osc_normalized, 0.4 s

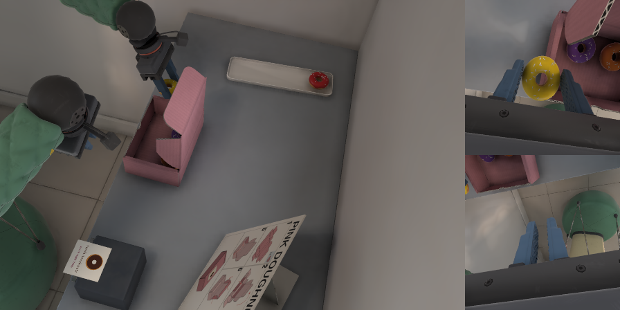R 569 105 1056, -9 32 -94, 10 -94 -33, 14. L 597 418 909, 37 4 -93, 11 -99 0, 50. Base. Camera 988 -353 1889, -14 54 -83, 93 37 8

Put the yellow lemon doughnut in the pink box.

[0.002, -0.001, -0.001, 0.000, 0.000, 0.000, 0.75, 0.073, -0.576, -0.018, 0.000, 0.000, 0.000, 0.11, 0.000, 0.000, 0.000]
